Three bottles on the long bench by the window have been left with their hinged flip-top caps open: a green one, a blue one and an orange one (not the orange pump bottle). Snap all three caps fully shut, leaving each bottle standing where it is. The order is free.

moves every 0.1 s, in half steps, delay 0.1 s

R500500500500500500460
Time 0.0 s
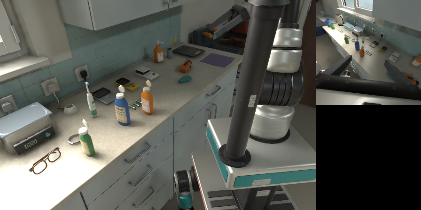C535 R559577504418557496501508600128e591503430

R487508498502498499460
R466522492506496498460
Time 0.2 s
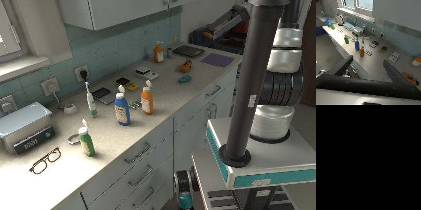C535 R559577504418557496501507600108e591503430

R437540486512492498460
R413556483518490497460
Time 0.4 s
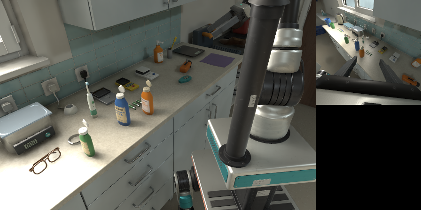C535 R555579504418557496499506600076e591503430

R400564480522488495460
R394568480522488495460
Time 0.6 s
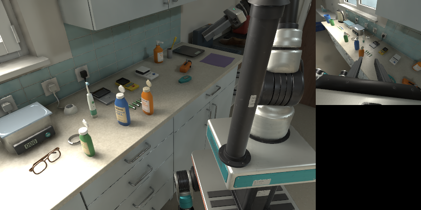C535 R548584502419558496496500600037e589502429

R393568478522486495473
R393570478522488495500
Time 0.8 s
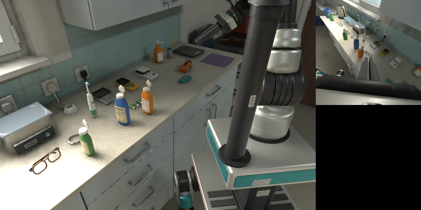C535 R539589501420559497492494599000e587502428

R393570478521486494500
R393568478523488493500
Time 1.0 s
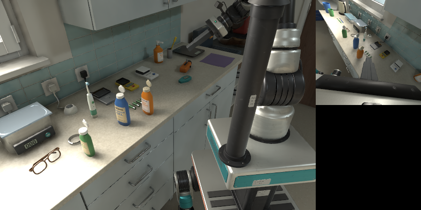C535 R529596499421561498488488598000e585502429

R395568480522488495500
R395570478522488495500
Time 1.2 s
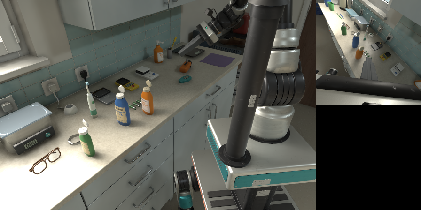C535 R520601498422563498483482597000e582503430

R395570478522488495500
R393570478522488495500
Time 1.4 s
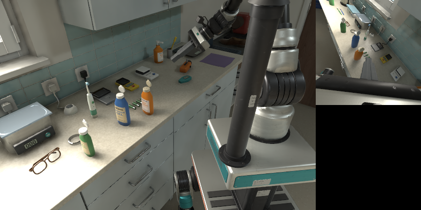C535 R511608496423563499480476595000e580504432

R405564477520488496500
R421552480515492495500
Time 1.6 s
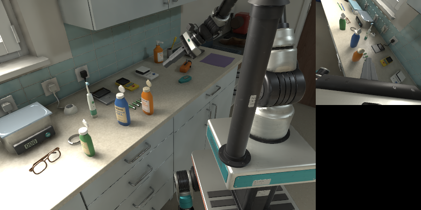C535 R501614494424565500475470592000e577505434

R448534487510496497500
R472518492
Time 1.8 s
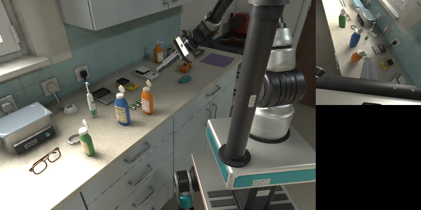C535 R495618493425566501473467590000e574507437

hold
hold
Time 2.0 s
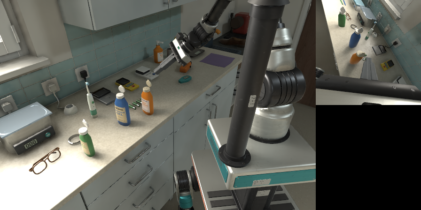C535 R493619492425566502472466590000e572507438

hold
R479512494
R461524483
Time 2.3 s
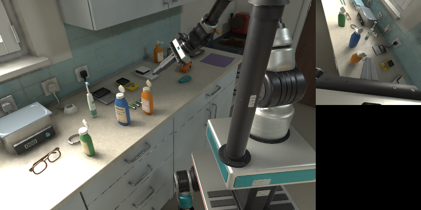C535 R493619492425566502472466590000e572507438

R449530472
R452526467
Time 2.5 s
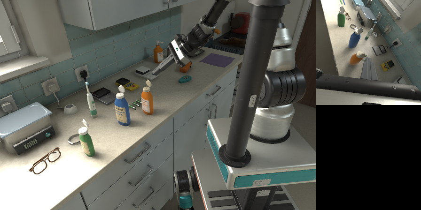C535 R490621491425566502472466590000e571508439

R461518468
R465514469
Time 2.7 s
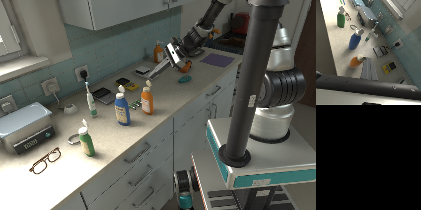C535 R486624489425566502472466590000e570509440

R471514473
R476518476
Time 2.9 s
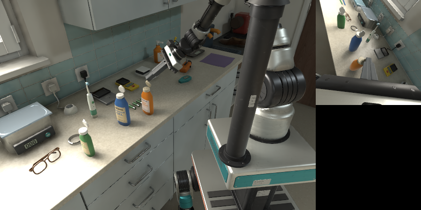C535 R482625486425566502472466590000e568509440

R480520481
R485522486
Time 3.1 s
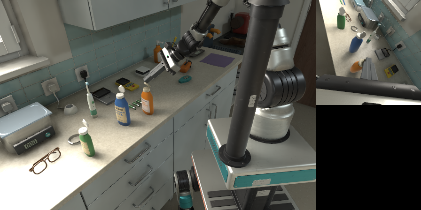C535 R480626484425566502472466590000e567510440

R491524492
R497524497
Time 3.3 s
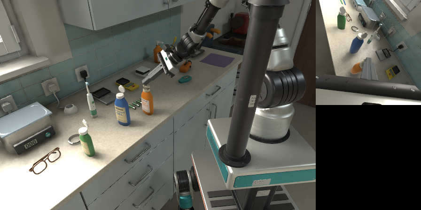C535 R478628482425566502472466590000e567511441

hold
R501510502
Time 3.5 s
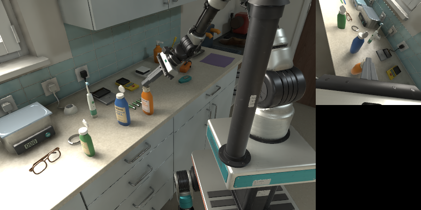C535 R478630482425566502473466590000e566512443

hold
hold
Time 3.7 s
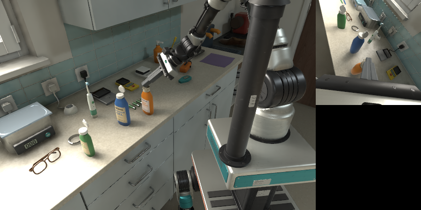C535 R478630482424565502473466590000e566512443

hold
R500494500
R498480499
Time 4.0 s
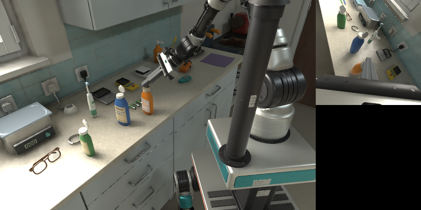C535 R478630482424565502473465590000e566512443

R481464491502500499500
R459454483502498501500
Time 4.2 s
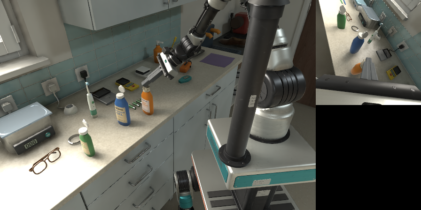C535 R478629482424566502473466590000e566511442

R435452472505498503500
R423452467505498503500
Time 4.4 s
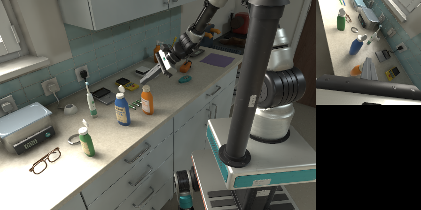C535 R475626481424565502473465590000e566510440

R427460466505500503500
R441470470503500503500
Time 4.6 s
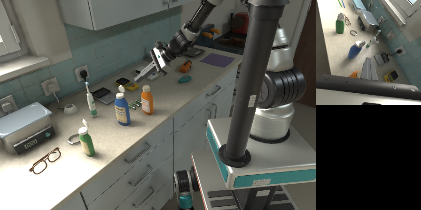C535 R469622478424565503472464589000e564509437

R463484480
hold
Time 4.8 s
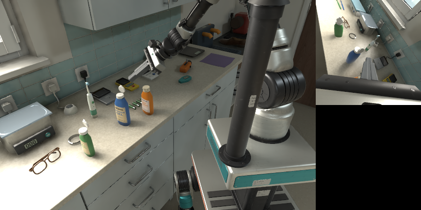C535 R463619476423564503472462588000e563508435

hold
hold
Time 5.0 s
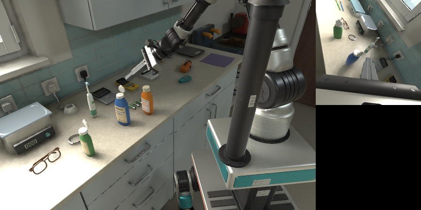C535 R461618474423564504473462588000e562508435

hold
R483500486
R468500472501500502500
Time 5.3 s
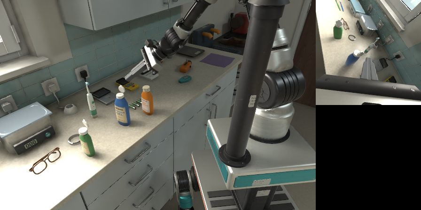C535 R461618474423564504473462588000e562508435

R462506459
R468514456502500499500
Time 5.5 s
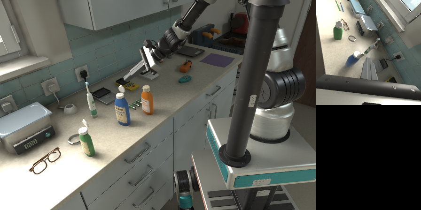C535 R458617473423563503473462588000e561508434

R472516456
R476514461
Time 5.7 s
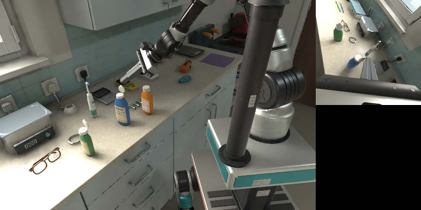C535 R455619469423563504473462588000e560508434

R481516466
R485518473
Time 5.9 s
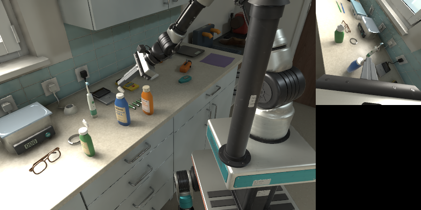C535 R453620465423564504473461588000e558508434

R489520478
R491522484
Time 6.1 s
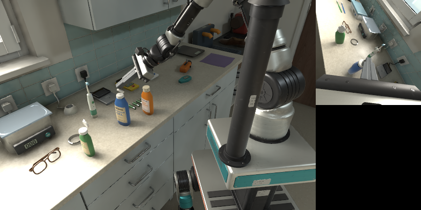C535 R451621463423564504473461588000e557509433

R493524490
R494524495
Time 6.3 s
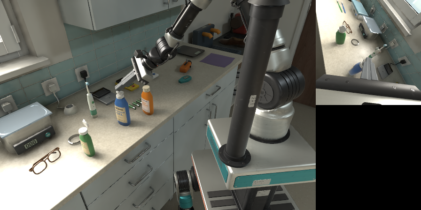C535 R451623461423564504473461588000e555509433

R498518501
R501512502500500500500
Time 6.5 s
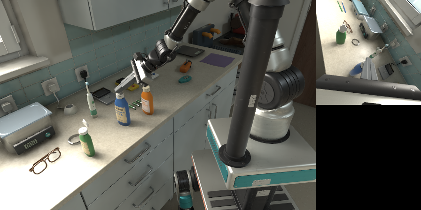C535 R450625461423563504473461588000e553510434

hold
hold
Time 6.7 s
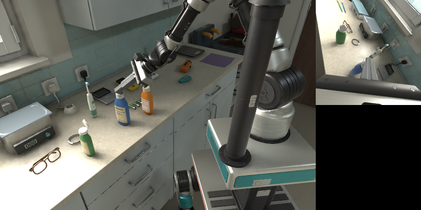C535 R450625461422563504473461588000e553511434

hold
R502494499
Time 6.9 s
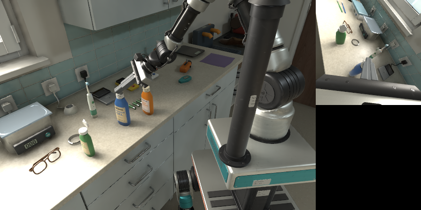C535 R450625461422563504473461588000e553511434

R498482494499498498500
R484476467499490498500
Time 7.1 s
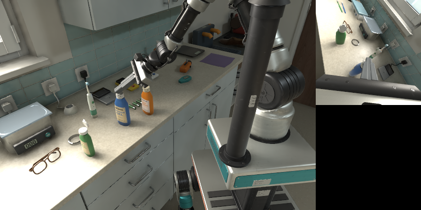C535 R450625461422563504473461588000e553511434

R467478435501482502500
R449492401501472502500
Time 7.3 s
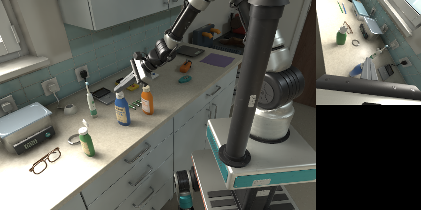C535 R449623459422563503471461588000e554510433

R441504382499468502500
R434512374499464502500
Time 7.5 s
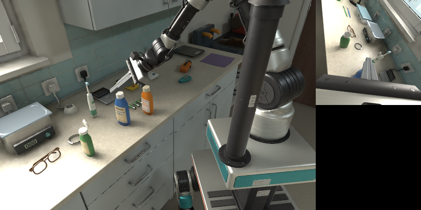C535 R445622452422563497465461585000e553510433

R434516374499466504500
R439516391499470504500
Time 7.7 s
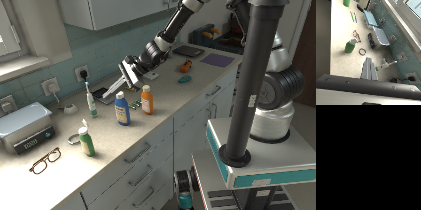C535 R440623441423562489457461581000e550512433

R451516415499476504500
R470510451499484502500
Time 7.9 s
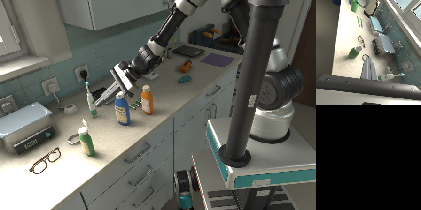C535 R434624431423561481450460577000e545514434

R487504477
hold
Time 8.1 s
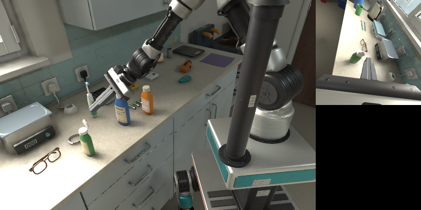C535 R430625425424561477446460574000e542516435

hold
R500500500
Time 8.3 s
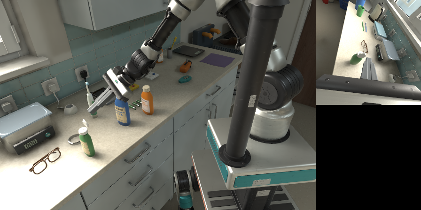C535 R430625425424560476445460573000e542517435

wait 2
R492504488
R482508474
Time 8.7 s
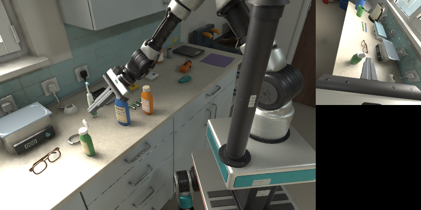C535 R430625425424560476445460573000e542517435

R472514463
R467518460
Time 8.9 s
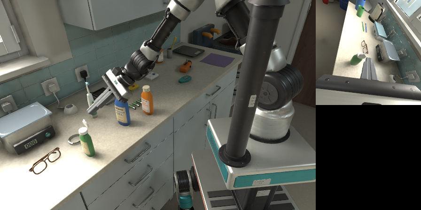C535 R429626423424560476445460573000e541517435

R468518464
R469514468
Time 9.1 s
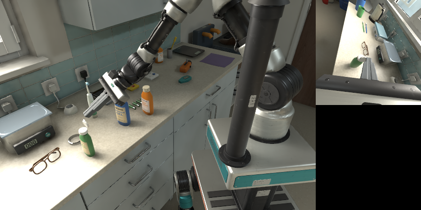C535 R426627420424560476445460573000e538519434

R475516472
R478518475
